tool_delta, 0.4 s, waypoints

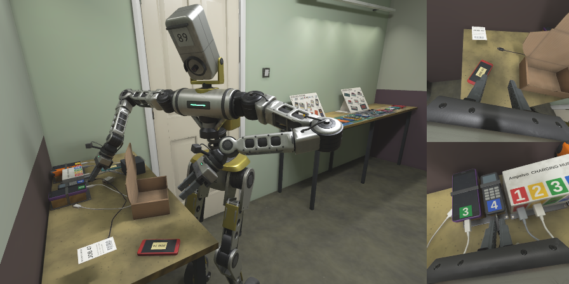R -594 466 1004, -52 79 -32, -53 0 85, 9. L -112 368 673, -75 64 -17, -22 0 98, 46. Base. Camera 523, -1 29 96, 100 3 0

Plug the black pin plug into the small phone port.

R510500506500501500491 L500500500 B500500500
